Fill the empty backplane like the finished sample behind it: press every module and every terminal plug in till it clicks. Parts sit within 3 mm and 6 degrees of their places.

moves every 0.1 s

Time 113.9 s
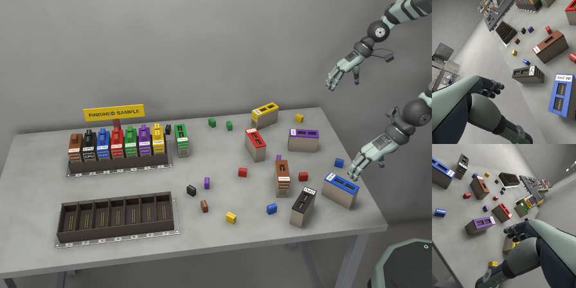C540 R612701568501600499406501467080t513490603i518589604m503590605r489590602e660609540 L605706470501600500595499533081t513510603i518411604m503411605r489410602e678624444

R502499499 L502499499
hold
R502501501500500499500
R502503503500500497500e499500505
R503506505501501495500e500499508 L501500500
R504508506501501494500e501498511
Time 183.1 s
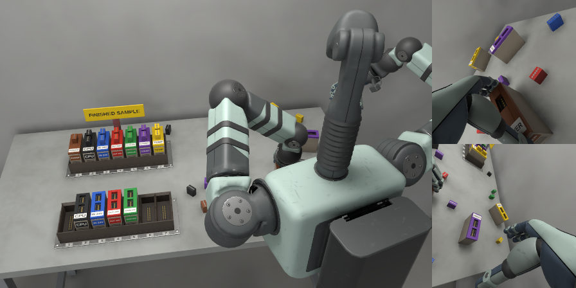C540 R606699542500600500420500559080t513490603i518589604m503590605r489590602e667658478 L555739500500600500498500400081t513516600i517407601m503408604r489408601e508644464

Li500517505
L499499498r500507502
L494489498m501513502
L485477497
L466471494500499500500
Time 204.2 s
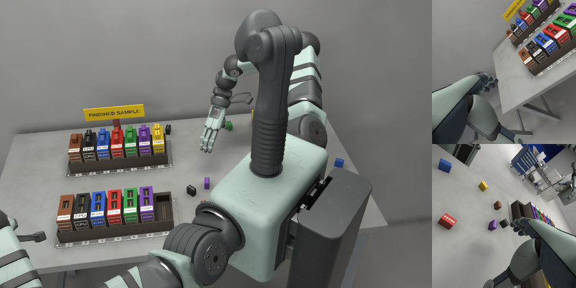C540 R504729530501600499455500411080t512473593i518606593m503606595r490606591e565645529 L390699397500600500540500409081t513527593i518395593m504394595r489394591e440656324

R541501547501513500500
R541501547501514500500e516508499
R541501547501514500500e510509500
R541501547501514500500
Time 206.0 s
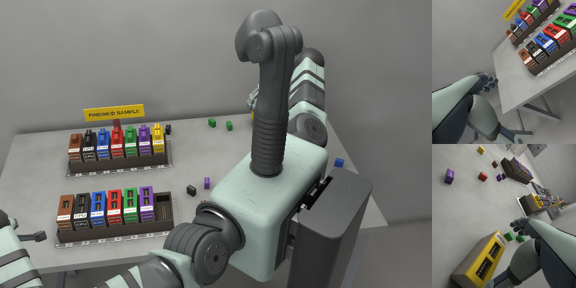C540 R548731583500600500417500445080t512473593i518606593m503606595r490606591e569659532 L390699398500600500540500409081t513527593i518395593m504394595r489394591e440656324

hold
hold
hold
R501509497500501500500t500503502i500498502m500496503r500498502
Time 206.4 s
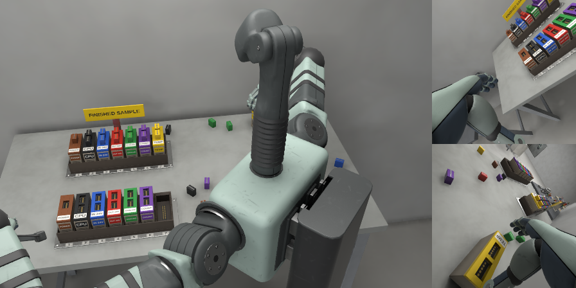C540 R548731583500600500417500445080t512473593i518605593m503606595r490606591e569658532 L390699398500600500540500409081t513527593i518395593m504394595r489394591e440656324

R501519497t500505503i500497503m500494504r500496503
R501521498500501500500i500497503r500496503
R501516499t500503502i500495503m500495503r500496503
R501509499i500494504m500495503r500496503
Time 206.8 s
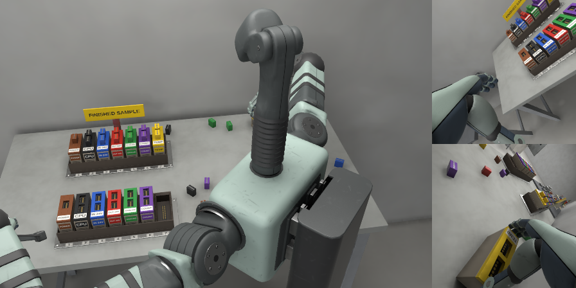C540 R548739582500600500416500446080t512478596i517601597m503599599r490601595e570663532 L390699398500600500540500409081t513527593i518395593m504394595r489394591e440656324

Rt500501501m500495503r500496503
R500499498t500502502i500496503m500496503r500496503
Rt500503502i501500500m500496503r500495503
Rt500504502i500501499m500495502r500495503
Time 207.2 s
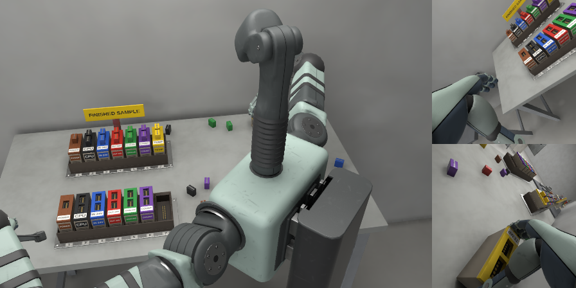C540 R548739582500600500416500446080t512480598i518598599m503595603r490596599e570663532 L390699397500600500540500409081t513527593i518395593m504394595r489394591e440656324

Rt500501501m500495503r500495503
Rt500503501i500496502m500498500r500495503
Rt500515505i500490505m500495501
Rt500527506i500484505m500492500r500496501
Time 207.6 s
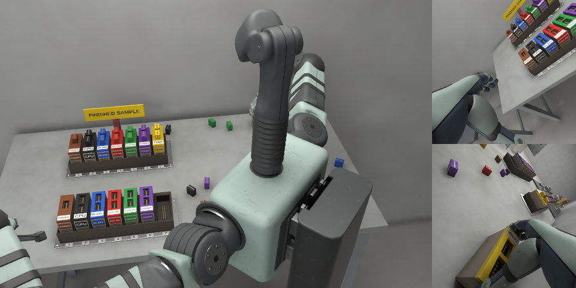C540 R548739582500600500416500446080t513483599i518595601m503593604r490593601e570663532 L390699397500600500540500409081t513527593i518395593m504394595r489394591e440656324

Rt500529506i499485504m500490501r500494502
Rt500529506i500484505m500488502
Rt499529505
R499498498r500493502
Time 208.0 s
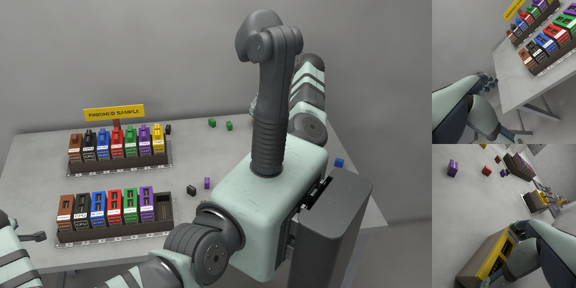C540 R548739582500600500416500446080t513485600i518594601m503592604r490593601e570663532 L390699397500600500540500409081t513527593i518395593m504394595r489394591e440656324

R496489494500499499500
R490478486501496499500
R479473471501492500500
R470474457500488500500t497528504i500483505m501486502
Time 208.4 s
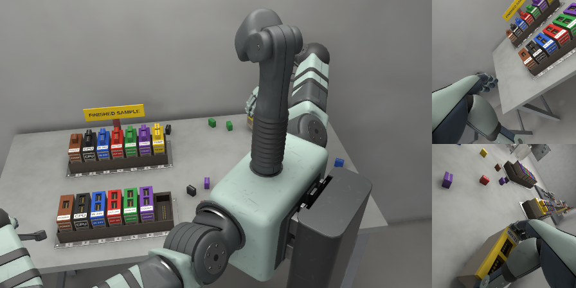C540 R541732574500600500421500439080t514485601i518595601m503593604r489593601e572654530 L390699398500600500540500409081t513527593i518395593m504394595r489394591e440656324

R465479449500486500500
R462484448500485500500t496527504i500482505r501492502
R461487448499485500500
R461488448499485500500
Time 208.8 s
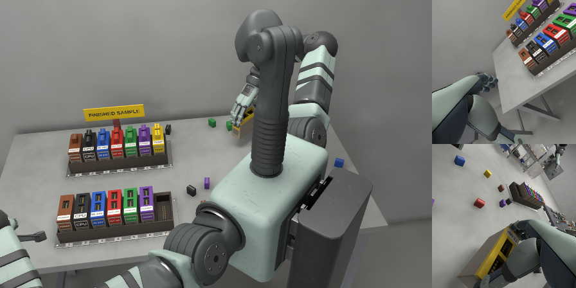C540 R526725553501600500436501423080t514485601i518595601m503593604r490593601e575643526 L390699397500600500540500409081t513527593i518395593m504394595r489394591e440656324

R461488448499485501500t495527504
R461488447499485501500
R462487447500485500500e486492500
R462488447500485500500
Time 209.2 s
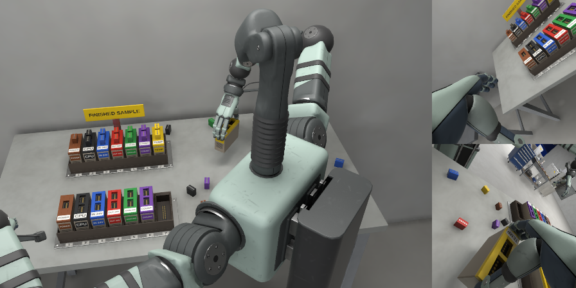C540 R510721531501600501454501411080t512485601i518595601m503593604r490593601e571638525 L390699397500600500540500409081t513527593i518395593m504394595r489394591e440656324

R462488448499486501500
R461488448499486501500
R461488448499485501500
R461488448500485500500
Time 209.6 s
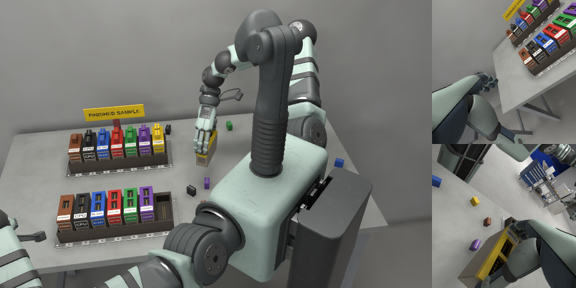C540 R493716510501600501474501403080t512485601i518594601m503593604r490593601e559633524 L390699397500600500540500409081t513527593i518395593m504394595r489394591e440656324

R462488448500485500500
R462488448499485501500
R462488448499485501500e452497489
R462488448499485501500
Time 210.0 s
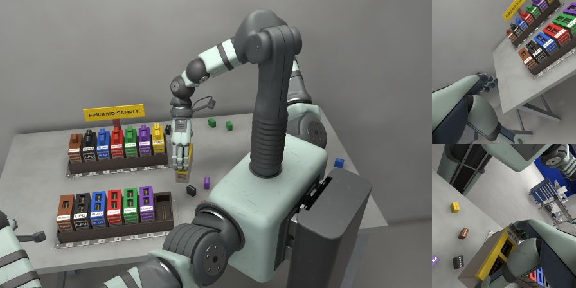C540 R477711488501600501496501400080t512485601i518594601m503593604r490593601e540630520 L390699397500600500540500409081t513527593i518395593m504394595r489394591e440656324

R462491448499485501500t496526504i499483505m502486502
R464495451499486501500
R474505463500490500500
R484512477500494501500
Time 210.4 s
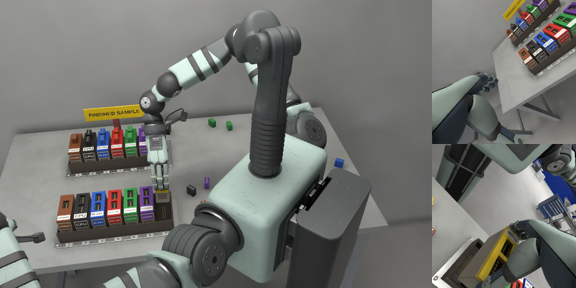C540 R464712470501600501513501401080t511485601i518595601m504593604r490594601e520630511 L390700397500600500540500409081t513527593i518395593m504394595r489394591e440656324

R494510491500497501500
R500503498
Rt498525504m501485502
hold
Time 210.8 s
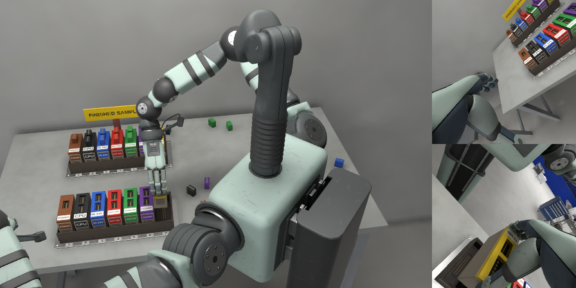C540 R463714468500600500515500401080t511485601i518595601m504593604r490594601e516631510 L390699397500600500540500409081t513527593i518395593m504394595r489394591e440656324

hold
hold
R502500502
R502500503
